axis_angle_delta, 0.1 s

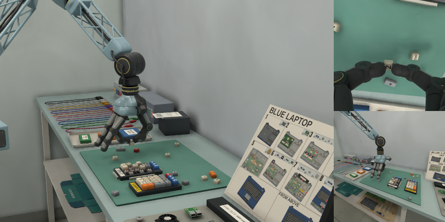R 577 -189 62, -1 1 -100, -99 12 1, 9, tips 0 -19 158, 30 112 167, 0 13 160, -30 114 166. Camera -205 -1581 561, 54 81 -24, 83 -56 -1

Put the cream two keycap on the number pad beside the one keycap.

position: -3.5 -5.9 0.0; rotation: 0.00 0.00 -1.00 2.5; gripper: 0.0; thumb: 0.0 0.2 -0.1; index: 0.0 0.0 0.0; middle: 0.0 -0.2 -0.1; ring: 0.0 0.4 -0.3
